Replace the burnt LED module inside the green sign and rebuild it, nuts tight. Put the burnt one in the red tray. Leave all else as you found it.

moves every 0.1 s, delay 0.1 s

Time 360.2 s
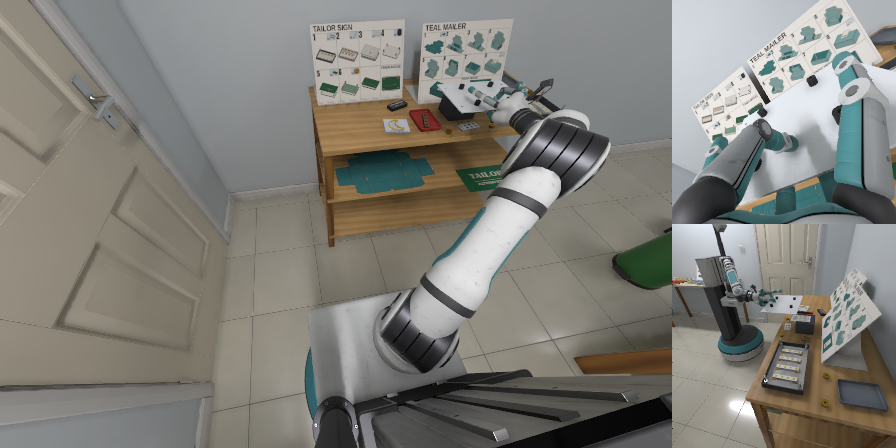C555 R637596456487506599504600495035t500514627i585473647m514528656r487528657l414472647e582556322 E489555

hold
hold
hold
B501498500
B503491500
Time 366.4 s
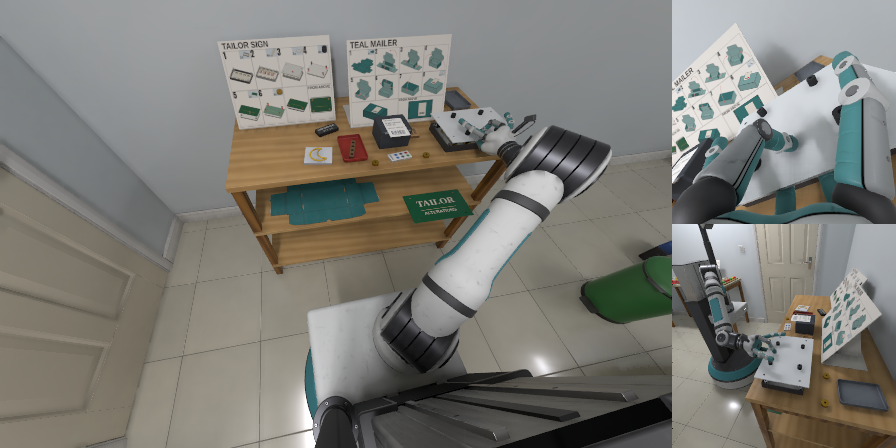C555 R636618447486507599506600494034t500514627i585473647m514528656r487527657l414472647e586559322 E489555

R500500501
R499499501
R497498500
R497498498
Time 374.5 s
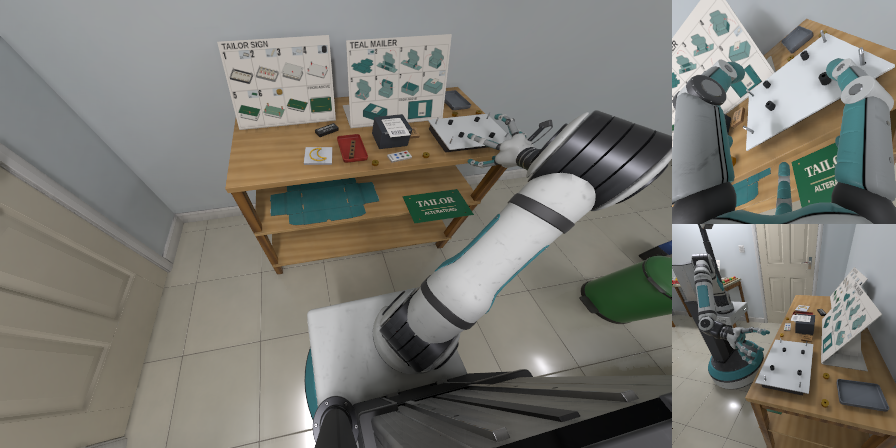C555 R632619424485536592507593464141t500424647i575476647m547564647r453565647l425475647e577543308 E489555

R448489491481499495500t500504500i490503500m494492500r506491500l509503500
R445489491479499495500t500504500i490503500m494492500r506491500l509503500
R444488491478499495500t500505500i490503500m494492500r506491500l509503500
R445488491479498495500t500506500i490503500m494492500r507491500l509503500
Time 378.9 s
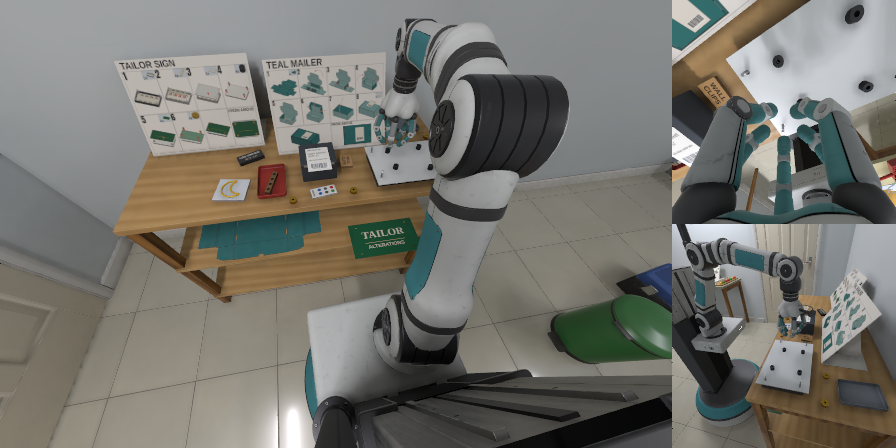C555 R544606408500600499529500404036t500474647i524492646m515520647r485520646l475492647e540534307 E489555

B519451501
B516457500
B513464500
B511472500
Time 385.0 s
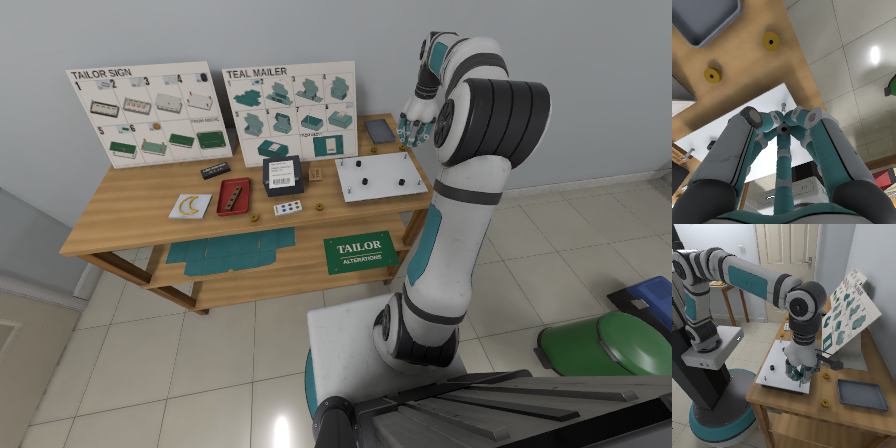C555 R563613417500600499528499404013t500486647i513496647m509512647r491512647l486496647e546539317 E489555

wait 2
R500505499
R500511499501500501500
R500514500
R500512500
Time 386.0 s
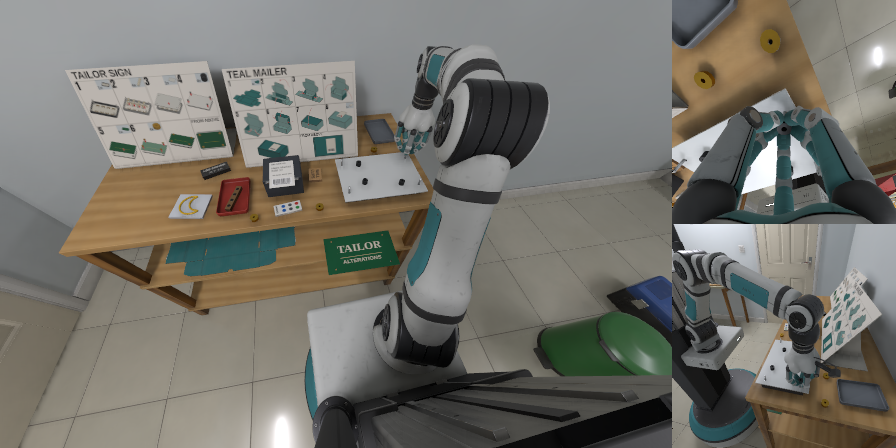C555 R563621417499600500528500404013t500486647i513496647m509512647r491512647l486496647e547539318 E489555

R500509499
R500510499
R500510500m491489492r509490492
R501507499
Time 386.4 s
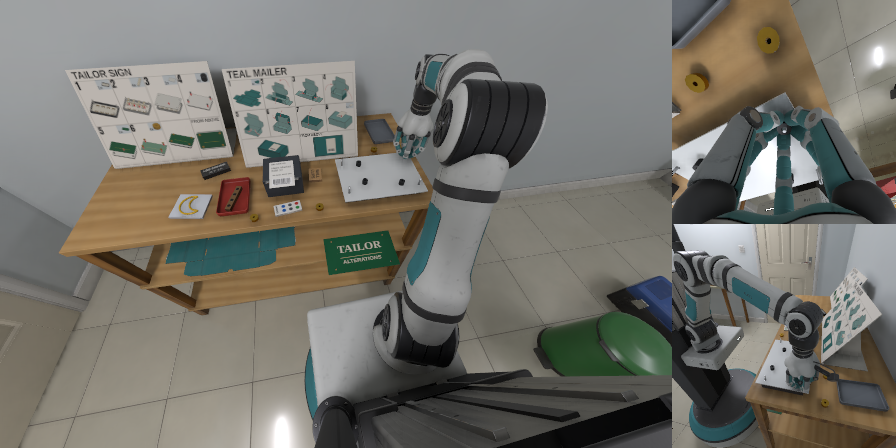C555 R563626417499600500528500404013t500486647i513496647m509512647r491512647l486496647e547540319 E489555

R500504499
hold
hold
Rt500504498i494502497m495495497r505495497l506502497
Rt500501500i499500500m499500500r500499500l501500500
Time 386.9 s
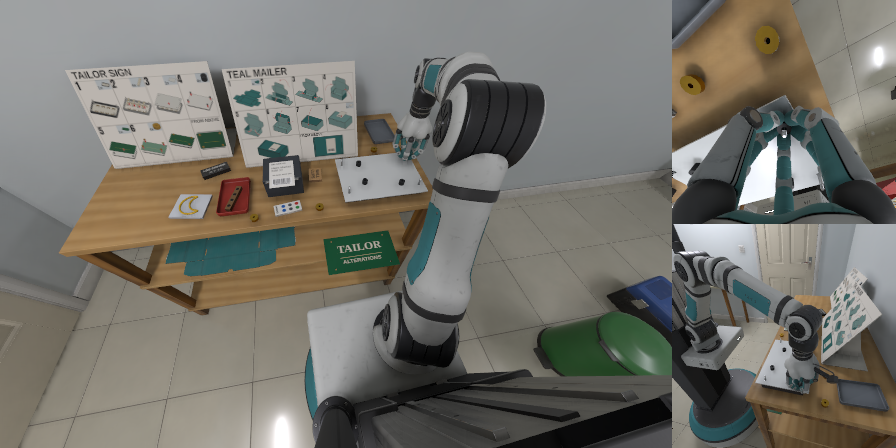C555 R563627417499600500528500404013t500486647i513496647m509512647r491512647l486496647e547540319 E489555

Rt500499500i501500500m500501500r500501500l499500500
Rm501501500
Rt500499499i501500499r500501499l499500499
R501499499m501501499r499501499
R501493499t500495500i505498500m503504500r497504500l495498500
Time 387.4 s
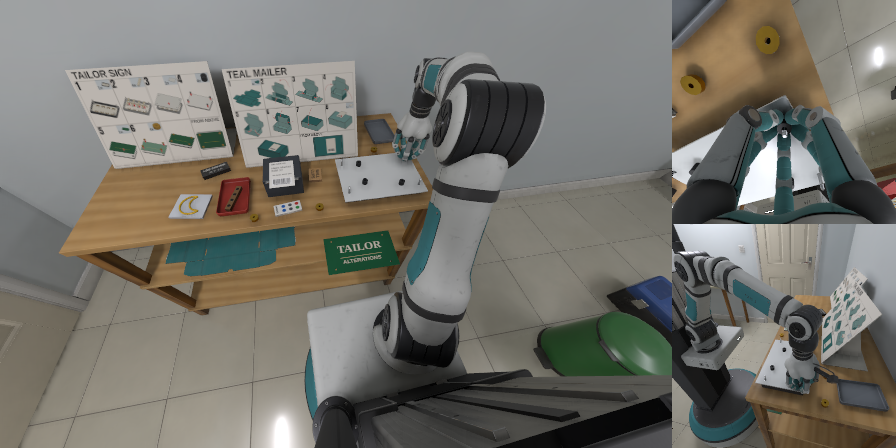C555 R562627417499600500528500404017t500485647i515496647m510513647r490514647l484496647e547540319 E489555

R500485499t500492500i508497500m505508500r495506500l493497500
R500481499t500491500i509497500m505508500r495507500l492497500
R500482499m503505500r497504500
R501484499
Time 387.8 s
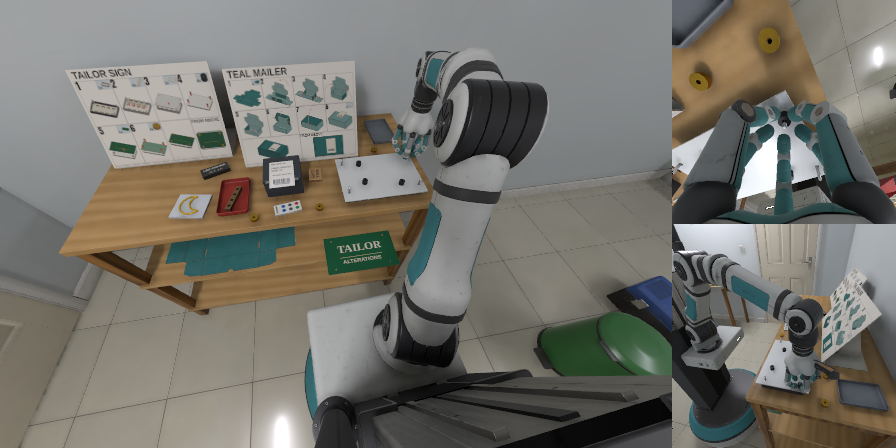C555 R563622417499600500528500404031t500477647i521493646m514519647r486519646l479494647e547539318 E489555

R500486498
R498490493l499499500
R496493485
R493495473
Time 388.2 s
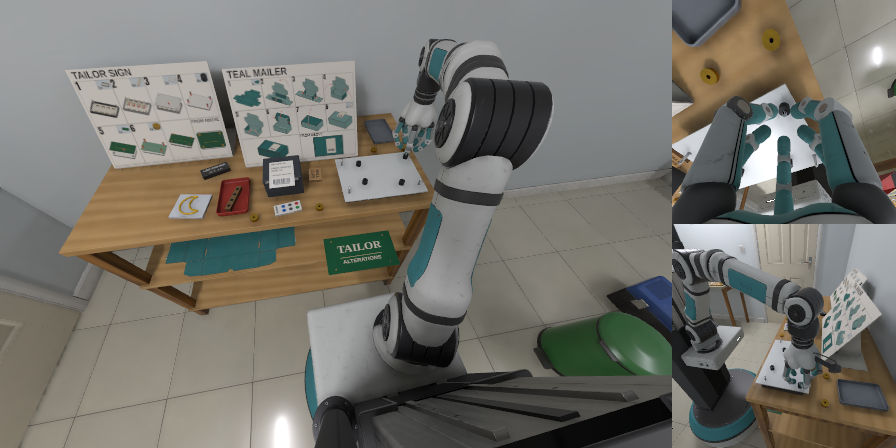C555 R562616415499600500528500404036t500474647i525492646m515521647r485521646l475492647e546537314 E489555

R490498462500499500500
R487499454
R485499450500499500500
R486499451500499500500
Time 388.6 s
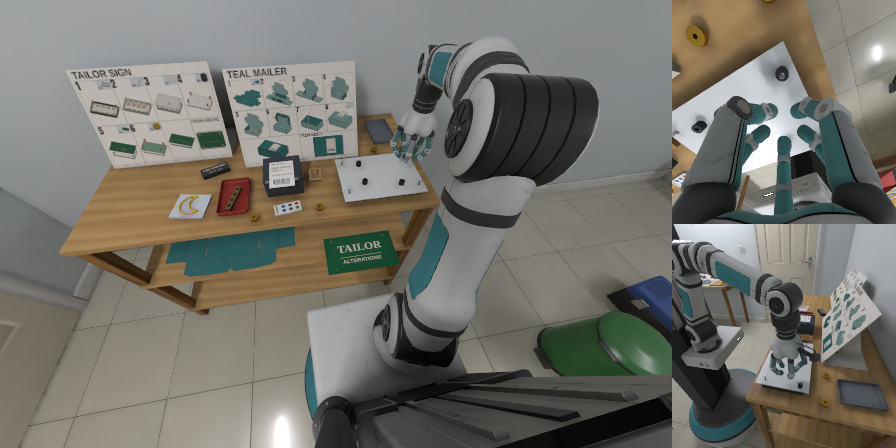C555 R558615401500600501529501404036t500474647i525492646m515521647r485521646l475492647e543531302 E489555

R488499456
R491499468
R495499480499499500500
R498500490
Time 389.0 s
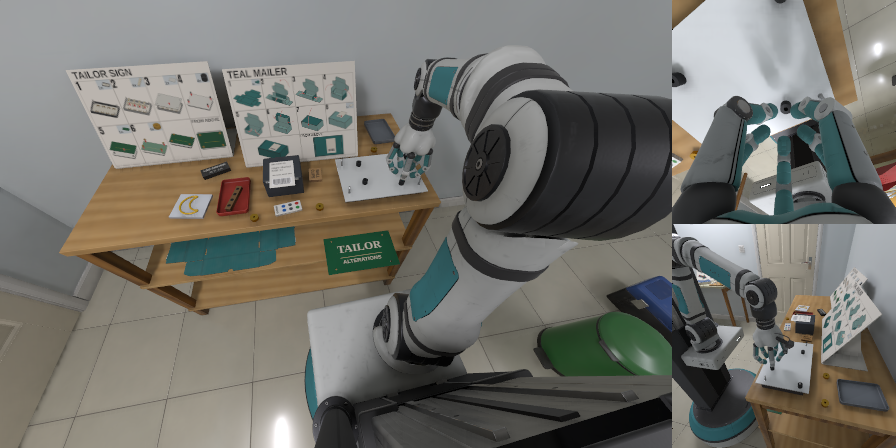C555 R552615382500600501530501405036t500474647i525492646m515521647r485521646l475492647e540527283 E489555

hold
hold
hold
hold
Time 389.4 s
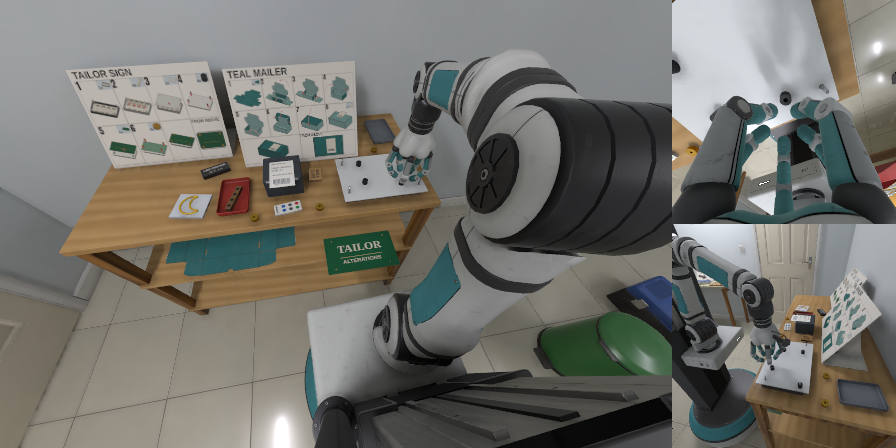C555 R552615380500600500531500405036t500474647i525492646m515521647r485521646l475492647e540527282 E489555

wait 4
R501499500
hold
hold
hold
R502504502
R503508505
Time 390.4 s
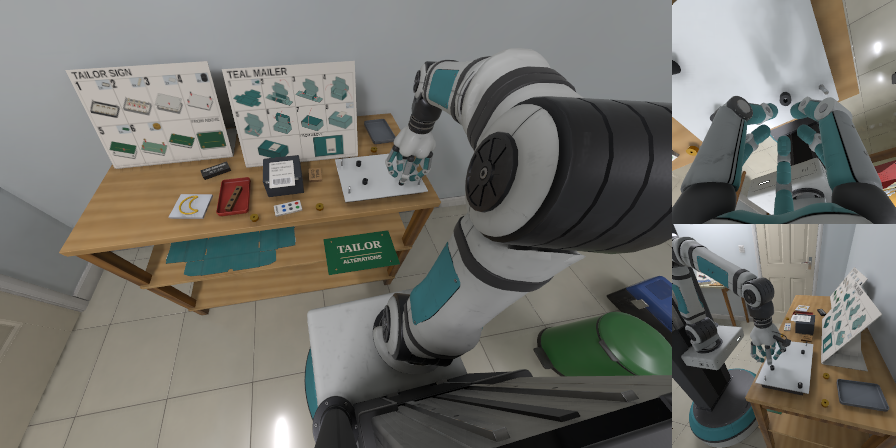C555 R552615380500600500531500405036t500474647i525492646m515521647r485521646l475492647e540527282 E489555

R505513508
R505516509
R504516506
R502514502
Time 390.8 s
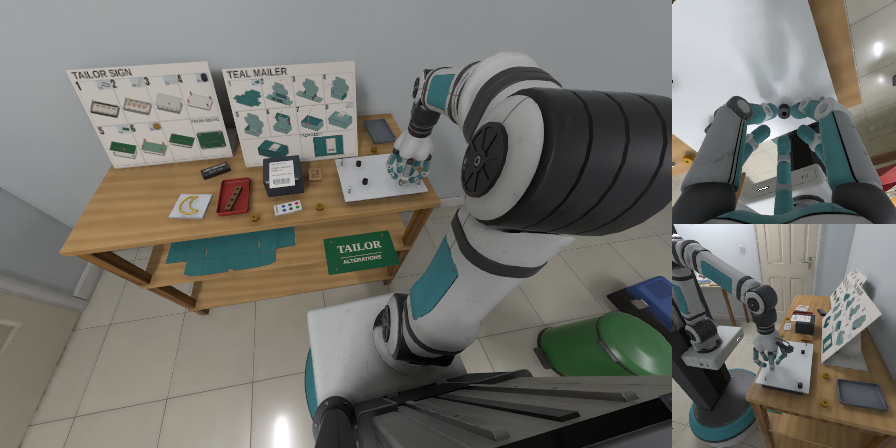C555 R554622384500600500531500405036t500474647i525492646m515521647r485521646l475492647e541528288 E489555

R501512499
R500509499
R500504499
hold
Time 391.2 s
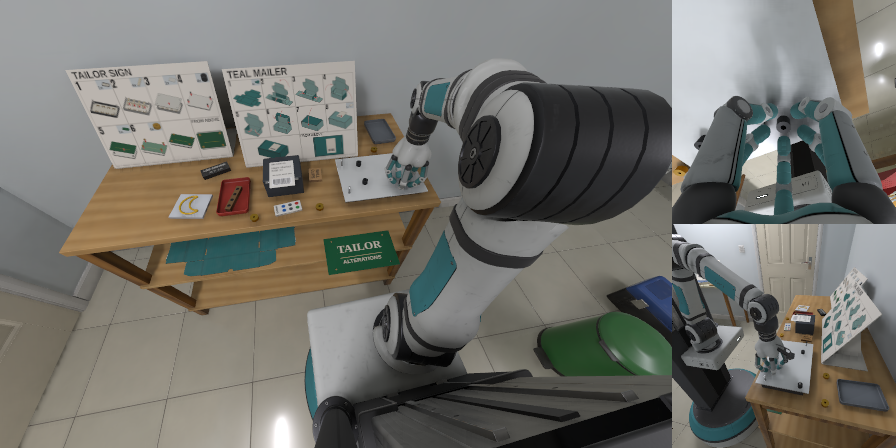C555 R554626384500600500531500405036t500474647i525492646m515521647r485521646l475492647e541528289 E489555

hold
R501500500t500502500i499500500m499498500r501499500l502501500
Rt500505500i495501500m497496500r503496500l505502500
Rm497496500
Rt500505500i495501500m497496500r503496500l505502500
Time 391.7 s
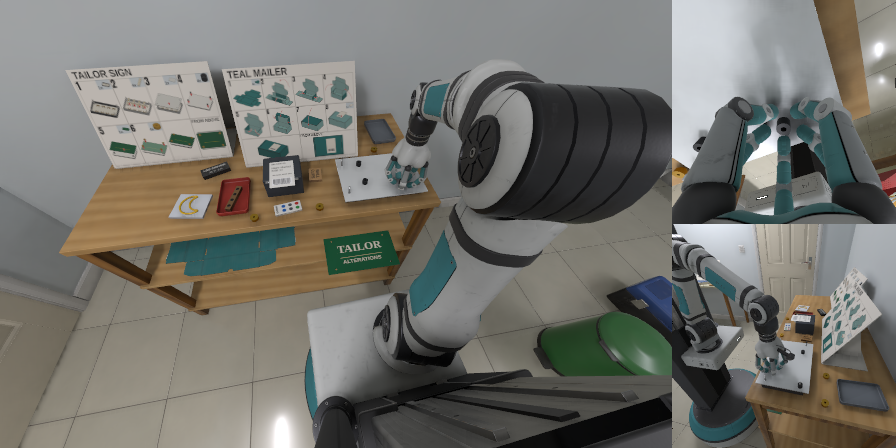C555 R554627384500600500531500405032t500476647i524492647m514520647r486520647l477493647e541528290 E489555

Rt500505500i495502500m497496500r503496500l505501500
Rt500505500i495502500m497496500r503496500l505501500
Rt500505500i495502500m497496500r503496500l505501500
Rt500505500i495502500m497495500r503496500l505502500
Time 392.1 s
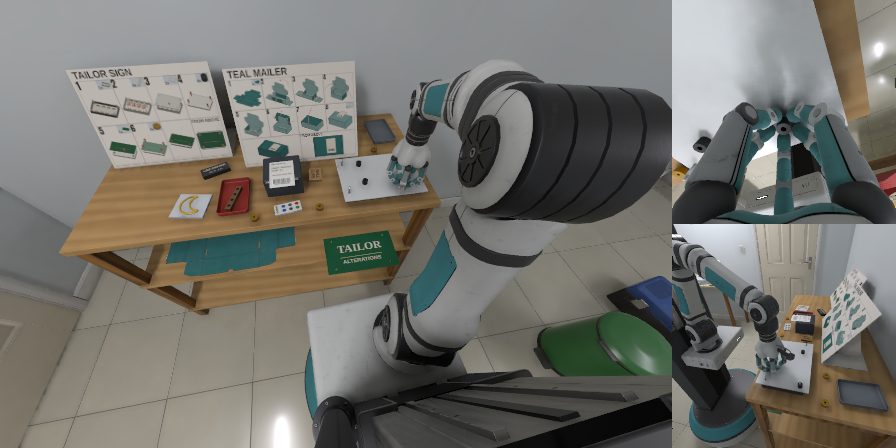C555 R554627384500600500531500405019t500483647i517495647m510514647r490514647l483494647e541528290 E489555

Rt500503500i495502500m497495500l505502500
R500499499t500500499i494502499m500499499r500500499l501501499
R500495499t500504498i495501497m497495497r504495497l505502497
R501488499t500508496i491503494m494492494r507491494l510503494
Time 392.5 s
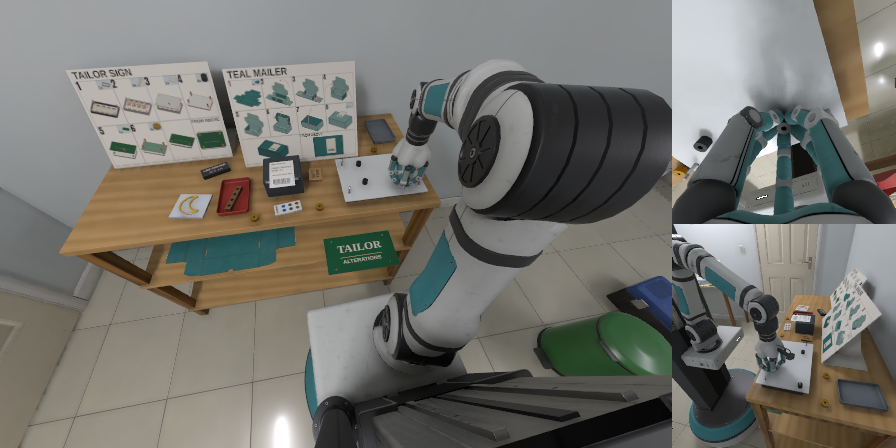C555 R554626384500600500531500405016t500485647i514496648m509513647r490513647l485495648e541528289 E489555

R502479500t500511495i488504492m492489492r509488492l514504492
R503473500
R510475499t500509495m492490493
R518480499
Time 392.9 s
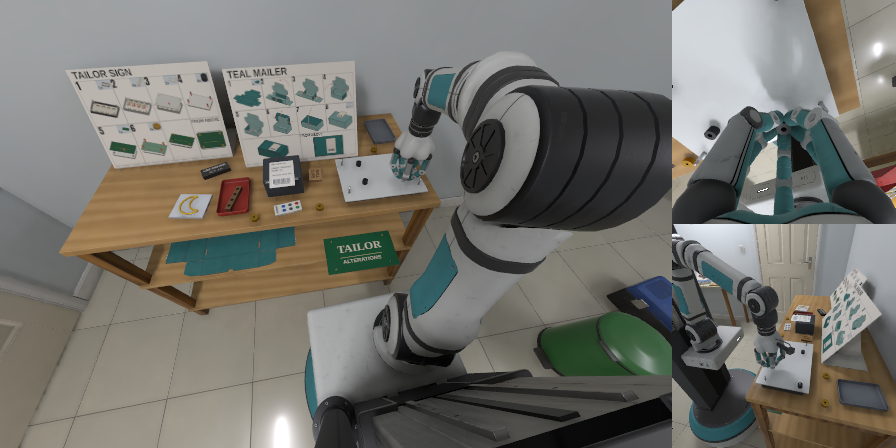C555 R554619384500600500531500405013t500486647i513496646m509511646r491512647l486496647e541528287 E489555

R525489500r508489493
R528496500
R524499500
R516499499
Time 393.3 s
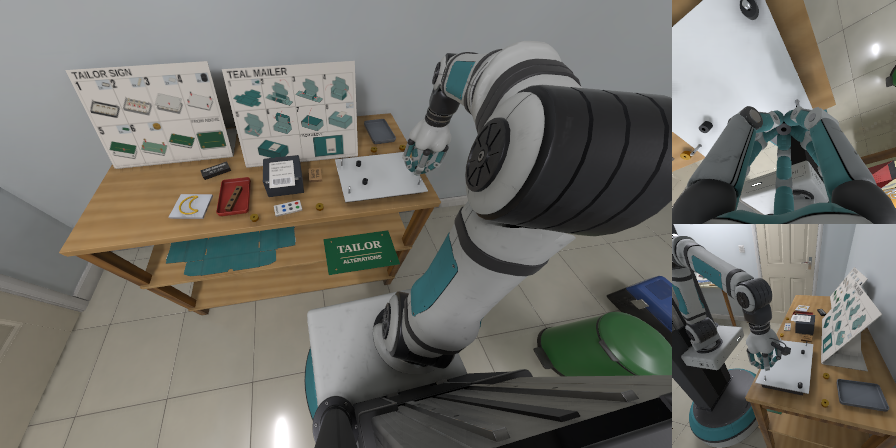C555 R564613384500600500531500405013t500486647i513496646m508511646r491512647l486496647e542528287 E489555

R508499499
hold
hold
hold
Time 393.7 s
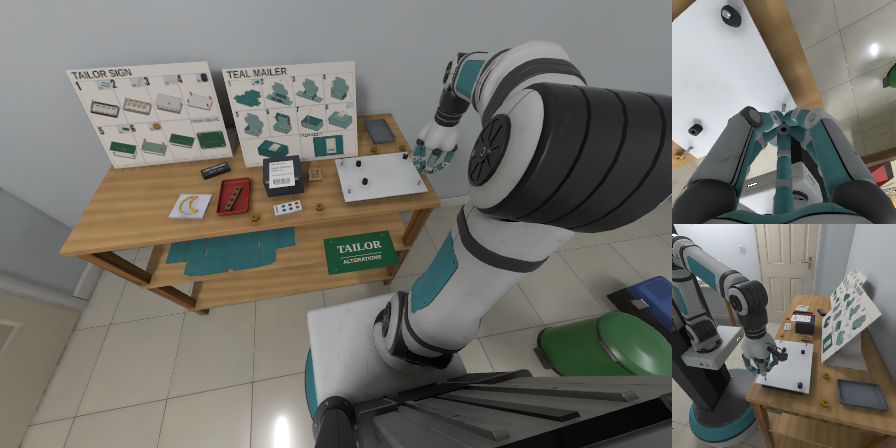C555 R568613384500600500531500405013t500486647i513496646m508511646r491512647l486496647e543528288 E489555

hold
hold
Rm491491493l513503492
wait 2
R501506499
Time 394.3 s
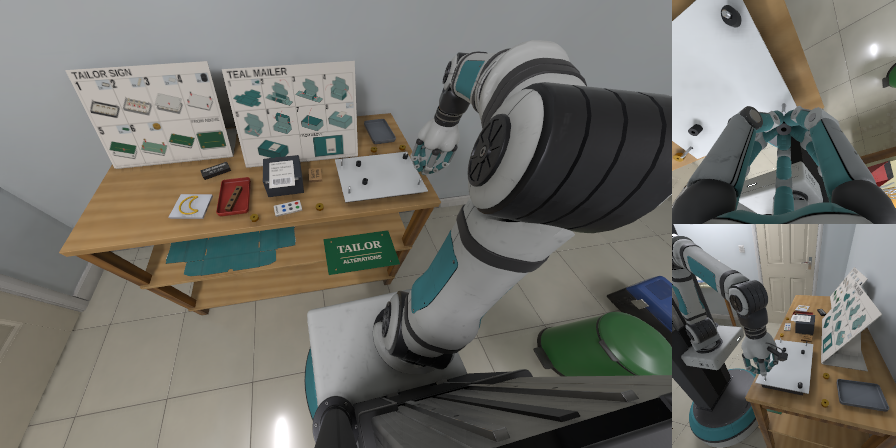C555 R568613384500600500531500405013t500486647i513496646m508512646r491512647l486495646e543528288 E489555

R501512500
R500514500
R500513500
R500510500
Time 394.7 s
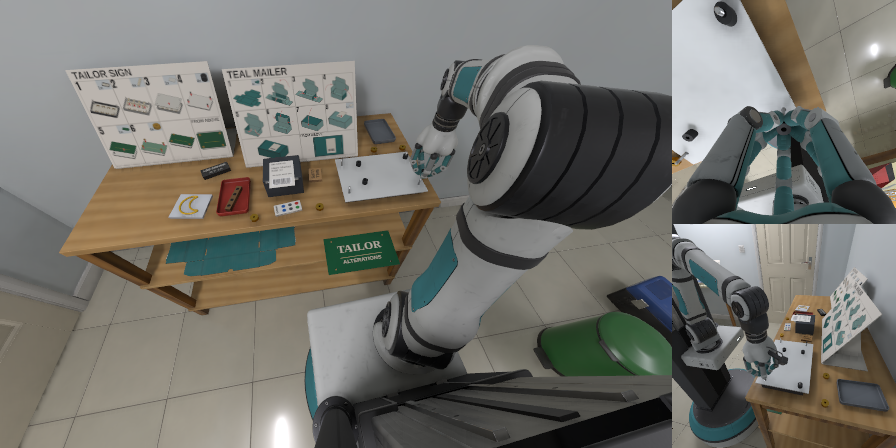C555 R568618384500600500531500405013t500486647i513496646m508512646r491512647l486495646e544528290 E489555

R500507499
R500506499
R501508499
R501512499i489502494m492491494l512504494
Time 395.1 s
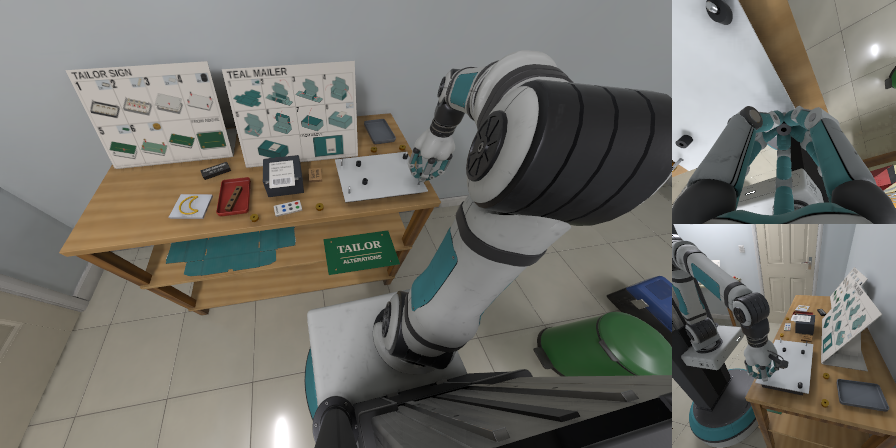C555 R568621385500600501531501405013t500486647i513496646m508512646r491512646l487495646e544528291 E489555

R500516499
R500519499i488504493m493490494l512505494
R500519499
R501511499i490503494r506494495l511505493
